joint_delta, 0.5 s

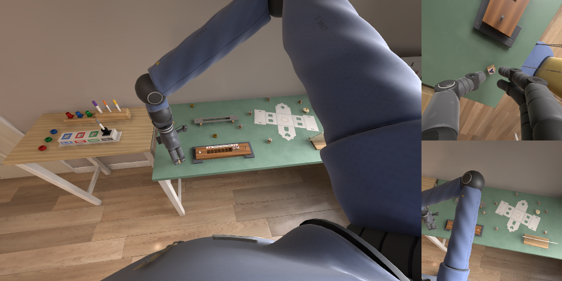R joints 107 6 -117 117 -62 7 -4, 553 99 863, -4 -4 -100, -93 -37 5, 25, tips 0 -25 177, 15 23 178, -15 23 178. Torso joints 675. Base. Camera 132 -10 1484, 62 -8 -78, -14 -99 0

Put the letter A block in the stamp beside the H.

R497497501496502500493501t500500500i500500500m500500500 B500500500
